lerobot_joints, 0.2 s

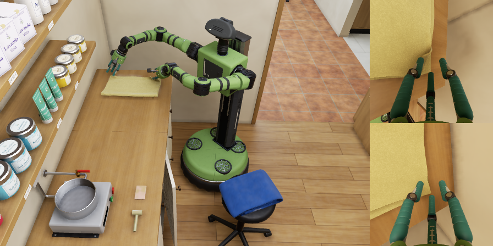R joints 129 86 -120 93 -103 68 -63, 511 -558 969, 53 -19 -82, 78 -27 57, 39. L joints 100 -12 -96 91 90 -33 -77, 316 -327 968, -6 -76 -65, -5 -65 76, 39. Torso joints 642. Camera 1310 990 2153, -49 -51 -71, -73 69 1
{"right_j1.pos": 129.1, "right_j2.pos": 86.5, "right_j3.pos": -120.4, "right_j4.pos": 92.9, "right_j5.pos": -102.9, "right_j6.pos": 67.5, "right_j7.pos": -62.8, "right_grip.pos": 38, "left_j1.pos": 100.5, "left_j2.pos": -11.5, "left_j3.pos": -95.7, "left_j4.pos": 90.9, "left_j5.pos": 90.5, "left_j6.pos": -33.0, "left_j7.pos": -77.1, "left_grip.pos": 38, "t1.pos": 642.0}

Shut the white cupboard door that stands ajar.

{"right_j1.pos": 131.8, "right_j2.pos": 81.6, "right_j3.pos": -117.4, "right_j4.pos": 94.9, "right_j5.pos": -101.6, "right_j6.pos": 74.3, "right_j7.pos": -57.7, "right_grip.pos": 38, "left_j1.pos": 104.3, "left_j2.pos": -4.6, "left_j3.pos": -91.0, "left_j4.pos": 96.3, "left_j5.pos": 96.6, "left_j6.pos": -37.0, "left_j7.pos": -80.2, "left_grip.pos": 38, "t1.pos": 642.6}
